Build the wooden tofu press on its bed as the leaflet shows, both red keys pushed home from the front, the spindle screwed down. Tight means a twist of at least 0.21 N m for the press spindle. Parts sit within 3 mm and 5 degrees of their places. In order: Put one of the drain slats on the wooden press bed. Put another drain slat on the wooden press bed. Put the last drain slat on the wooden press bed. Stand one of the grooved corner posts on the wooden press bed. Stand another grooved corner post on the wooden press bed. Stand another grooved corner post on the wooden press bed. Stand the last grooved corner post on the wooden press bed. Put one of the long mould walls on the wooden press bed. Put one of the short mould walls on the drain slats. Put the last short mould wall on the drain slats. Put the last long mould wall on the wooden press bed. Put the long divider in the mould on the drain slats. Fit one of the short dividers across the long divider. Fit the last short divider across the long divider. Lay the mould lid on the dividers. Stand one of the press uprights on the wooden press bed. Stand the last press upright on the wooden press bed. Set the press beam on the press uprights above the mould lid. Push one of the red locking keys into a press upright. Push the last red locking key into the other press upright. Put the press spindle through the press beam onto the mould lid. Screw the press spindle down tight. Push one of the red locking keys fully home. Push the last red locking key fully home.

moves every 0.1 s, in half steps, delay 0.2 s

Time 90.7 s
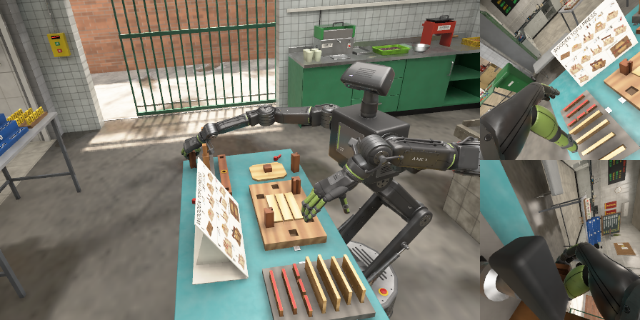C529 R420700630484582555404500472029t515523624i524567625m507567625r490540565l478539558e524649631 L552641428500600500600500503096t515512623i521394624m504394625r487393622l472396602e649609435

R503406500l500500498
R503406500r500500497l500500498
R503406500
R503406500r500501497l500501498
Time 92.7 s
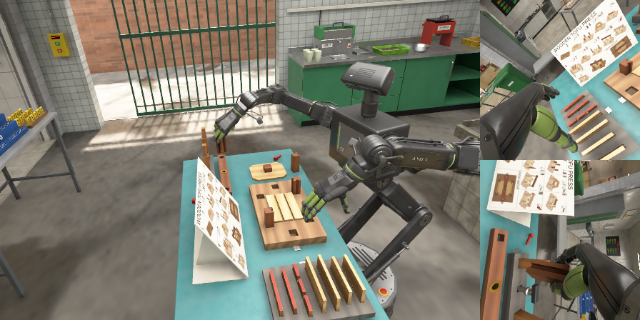C529 R466656585452581533443500418028t515523624i524566625m506567626r490543556l478542551e538630655 L552641428500600500600500503096t515512623i521394624m504394625r487393622l472396602e649609435

R589540418500458497500
R586550421500458497500
R583560424499460499500t500518495i499494498m499489496
R579564429499460499500t501520495i499493498
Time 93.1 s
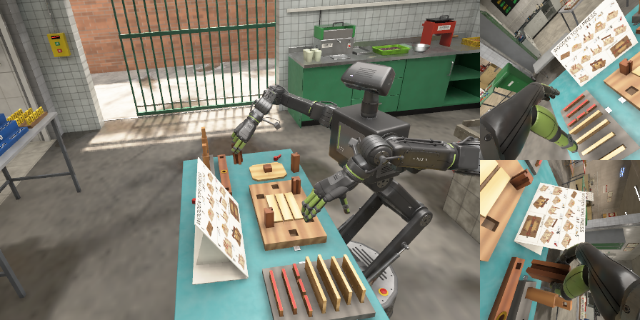C529 R488662564444581515474500404028t515523624i524566625m506567626r490543556l478542551e536631653 L552641428500600500600500503096t515512623i521394624m504394625r487393622l472396602e649609435

R574566435499462499500
R559564448499470499500m500488496e481518473
R540560466499480499500
R523548483500488500500
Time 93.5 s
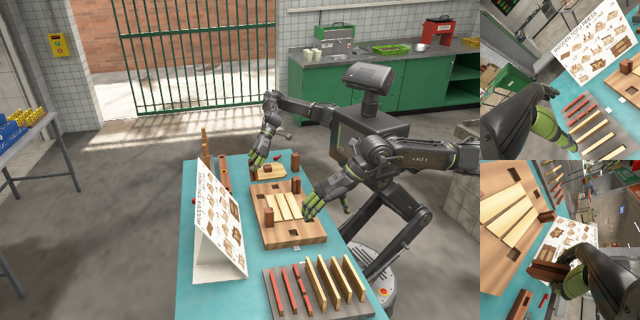C529 R504676547442582498503500400028t515523624i523566625m506567626r490543556l478542551e532636648 L552641427500600500600500503096t515512623i521394624m504394625r487393622l472396602e649609435

R510532495t500516496i500495499m499490497
R503518503t500514497i500496499m499491497
hold
hold
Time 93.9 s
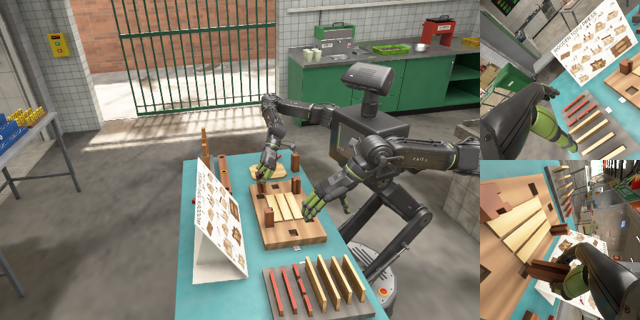C529 R510687541443582493513500401028t515523624i523566625m507567626r490543556l478542551e529639644 L552641427500600500600500503096t515512623i521394624m504394625r487393622l472396602e649609435

Rt500516496m500490496
Rt500518495i500494498m499489496
Rt500520495i499493498m499488496
hold
R500498503
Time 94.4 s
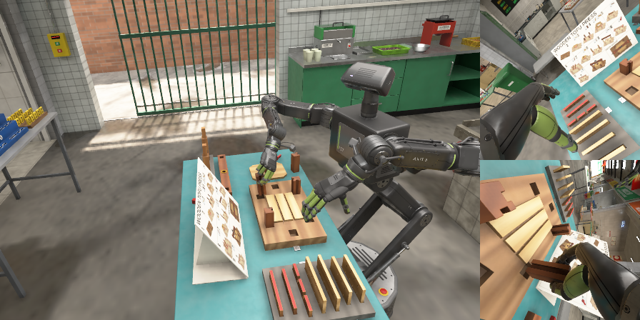C529 R510688542443582493513500401028t515523624i524566625m507567626r490543556l478542551e529640644 L552641427500600500600500503096t515512623i521394624m504394625r487393622l472396602e649609435

Ri500493498
R500498503
hold
hold
hold
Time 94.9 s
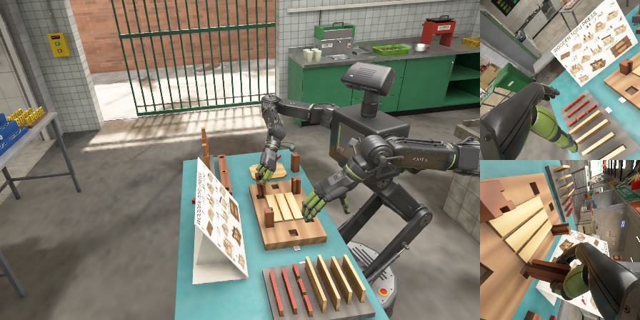C529 R510688542443582493513500401028t515523624i524566625m506567626r490543556l478542551e530640645 L552641427500600500600500503096t515512623i521394624m504394625r487393622l472396602e649609435

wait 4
R501500501500502506500
R503502503502502510500
R504504501501502511500
R503504503501504511500
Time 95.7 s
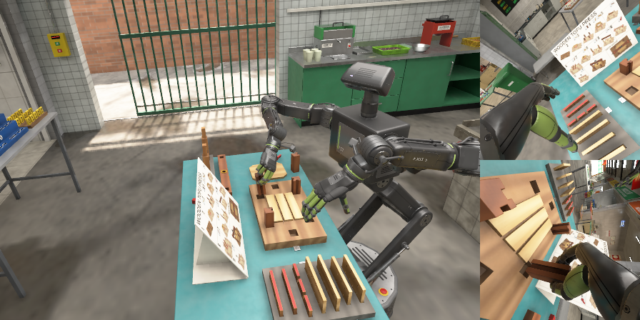C529 R510688542441580493512501401028t515523624i524566625m506567626r490543556l478542551e529640644 L552641427500600500600500503096t515512623i521394624m504394625r487393622l472396602e649609435

R503502503501502511500
R503498503501502508500
R501498501
hold
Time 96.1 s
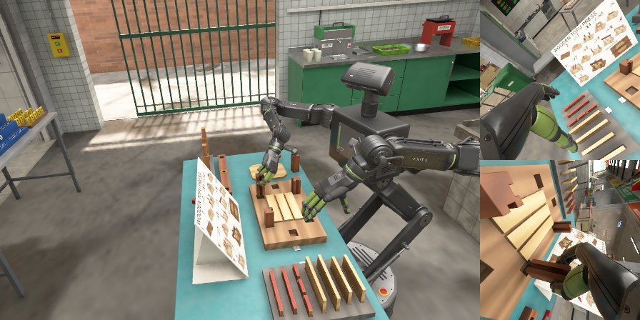C529 R510689542435576495511503401028t515523624i524566625m506567626r490543556l478542551e529642643 L552641427500600500600500503096t515512623i521394624m504394625r487393622l472396602e649609435

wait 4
R503500503
hold
hold
Rt501520494m500488495
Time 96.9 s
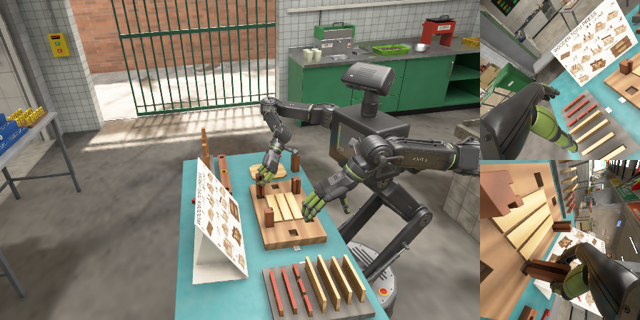C529 R510689542434575496510503401028t515523624i524566625m506567626r490543556l478542551e528642643 L552641427500600500600500503096t515512623i521394624m504394625r487393622l472396602e649609435

hold
hold
hold
hold
hold
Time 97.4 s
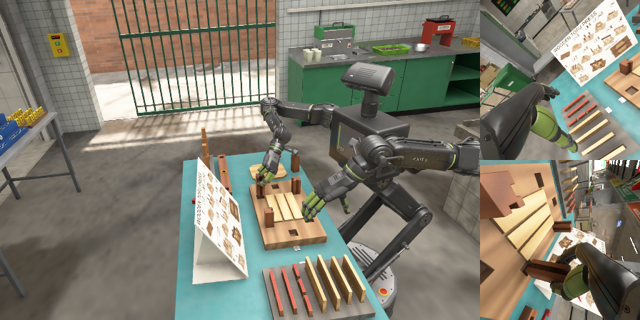C529 R510689542434575496510503401028t515524624i524565625m507567626r490543556l478542551e528642643 L552641427500600500600500503096t515512623i521394624m504394625r487393622l472396602e649609435

hold
R501508501
R501520501
R499520501
R499514501
R501510501
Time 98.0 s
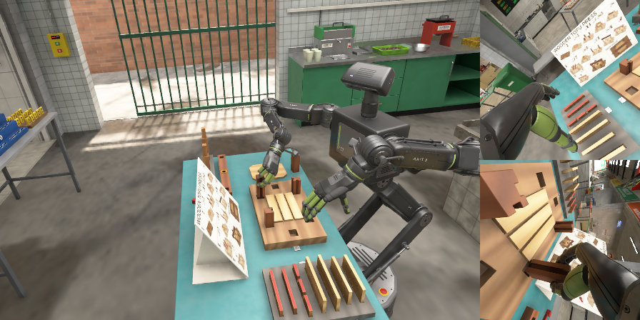C529 R510691542434575496510503401028t515524624i524565625m507567626r490543556l478542551e528644643 L552641427500600500600500503096t515512623i521394624m504394625r487393622l472396602e649609435

R503506503
hold
hold
hold
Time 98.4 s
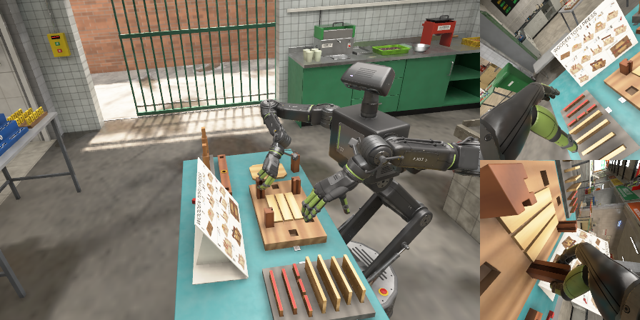C529 R510694542434575496510503401028t515524624i524565625m507567626r490543556l478542551e528646642 L552641427500600500600500503096t515512623i521394624m504394625r487393622l472396602e649609435

R500510503
R500522503t502520495i499494499
R501524501
R501516501t501515497i500496499m499490497
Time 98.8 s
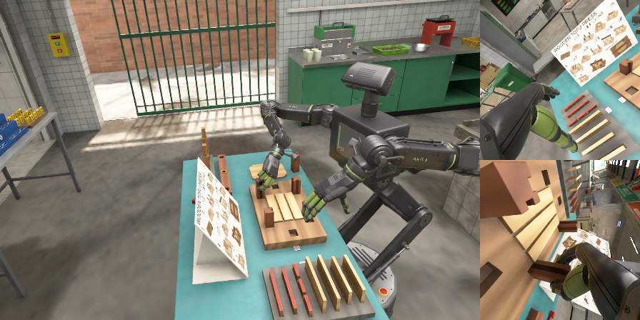C529 R510696542434575496510503401028t515524624i524565625m507567626r490543556l478542551e528646643 L552641427500600500600500503096t515512623i521394624m504394625r487393622l472396602e649609435

Rt500505499i500498499m500497499
Rt499499500i500501500m500501500
Rt500497500i500503500m500503500
Rt500495500i500505500m500505500
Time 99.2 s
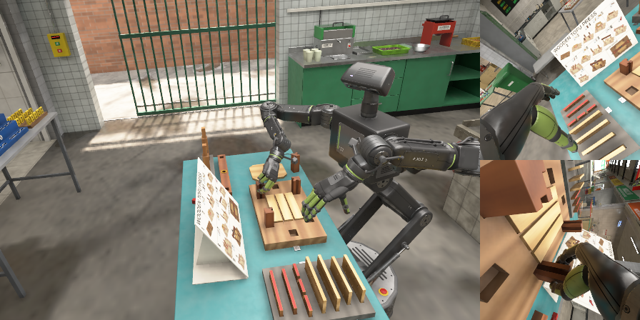C529 R510699542434575496510503401029t515523624i524566625m507567626r490543556l478542551e528649642 L552641427500600500600500503096t515512623i521394624m504394625r487393622l472396602e649609435

Rt500492500i500511500m500510499r500500503l500498504
Rt500495500i500509500m500508499r500499504l500499503
Rt500498500m499504500r500498507l501498506
Rt500501500r500499504
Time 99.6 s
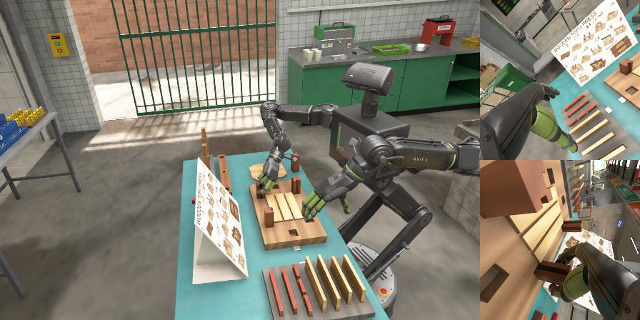C529 R510699542434575496510503401044t515516624i524574625m507575625r490542558l478541553e528649642 L552641427500600500600500503096t515512623i521394624m504394625r487393622l472396602e649609435

Rr500501503l500500503
Rr500500502l500500502
Rr500500502
hold
Rr500500501l501500501
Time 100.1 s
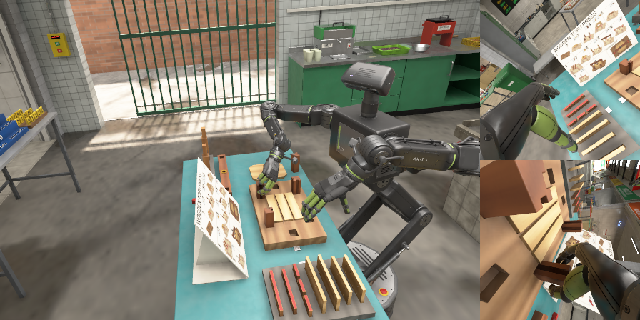C529 R510699542434575496510503401046t515516624i524577625m506577626r490541564l478539558e528649642 L552641427500600500600500503096t515512623i521394624m504394625r487393622l472396602e649609435

Rr500499501
R501494501
R501476501r500499501l500500501
R503454503
R505438507500500497500e505456507
R509438516500498494500
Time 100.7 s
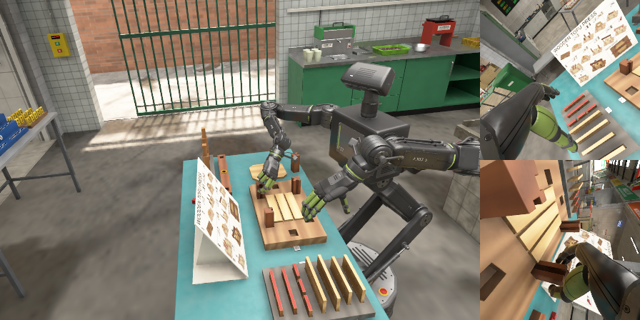C529 R510697542434575496510503401046t515516624i524577625m506577626r490540566l479539559e528648642 L552641427500600500600500503096t515512623i521394624m504394625r487393622l472396602e649609435

R527454542498494487500
R547474571494492479500
R559486593493490472500
R564494600494488468500
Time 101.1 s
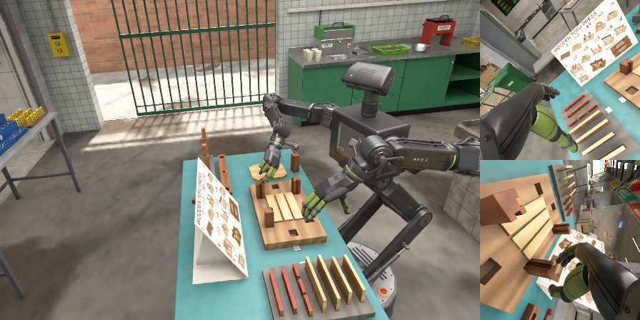C529 R513686546438578494512502401046t515516624i524577625m506577626r490540566l478539560e532640648 L552641427500600500600500503096t515512623i521394624m504394625r487393622l472396602e649609435

R566496601494486468500
R567494599494486468500
R568494598495488466500
R567496597496488465500
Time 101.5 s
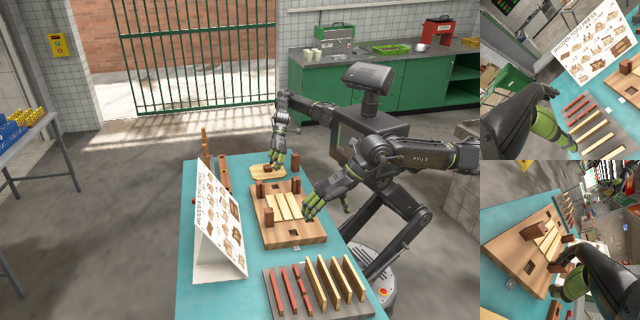C529 R529684569459590484521492403046t515516624i524577625m506577626r490540566l478539560e552642671 L552641428500600500600500503096t515512623i521394624m504394625r487393622l472396602e649609435

R567498597496486465500
R565498598495486466500e615532527
R561496594497488468500e603534517
R559498587498488469500
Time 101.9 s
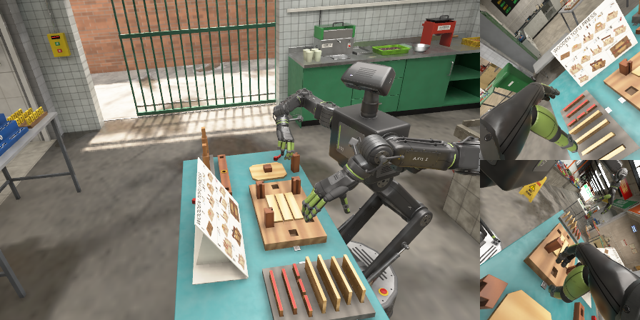C529 R544683589484596477527482405046t515516624i524577625m506577626r490540566l478539560e579647684 L552641428500600500600500503096t515512623i521394624m504394625r487393622l472396602e649609435

R547510571501490474500
R534522552502492480500
R517524529
R505520512501498496500
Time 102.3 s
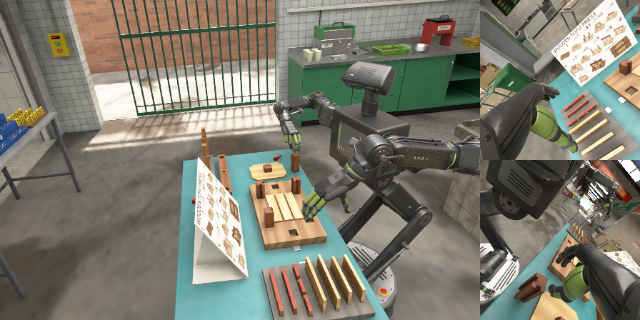C529 R555684604502597475530475408046t515516624i524577625m506577626r490540566l478539560e599653686 L552641428500600500600500503096t515512623i521394624m504394625r487393622l472396602e649608435

R500512503
hold
R500500500
hold
